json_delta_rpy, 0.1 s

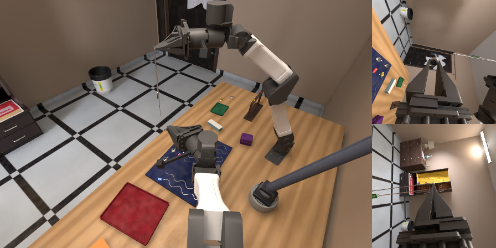R 406 131 516, 61 79 -3, -1 5 100, 0. L 364 140 230, 95 -31 -4, 4 -1 100, 18. Camera -23 472 737, 50 -54 -68, -72 -69 2

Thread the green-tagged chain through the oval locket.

{"right": {"position": {"x": -1.5, "y": 3.2, "z": -6.2}, "rotation": {"roll": -0.7, "pitch": 0.7, "yaw": 0.3}}, "left": {"position": {"x": 0.0, "y": -0.3, "z": 1.3}, "rotation": {"roll": -0.2, "pitch": -0.3, "yaw": 0.0}, "grip": 0.21}}
